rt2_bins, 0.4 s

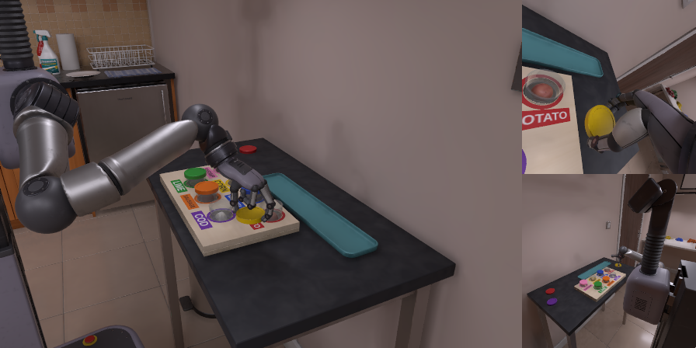R 360 -482 948, 0 -1 -100, 50 -87 1, 53, tips 13 6 104, 20 71 105, 5 71 105, -9 36 47. Base. Camera -11 -1090 1336, 50 77 -40, 83 -55 -2

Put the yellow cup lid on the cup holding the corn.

0 160 196 129 128 128 128 135 128 128 128 128 128 128 128 128 128 128 128 128 128 128 128
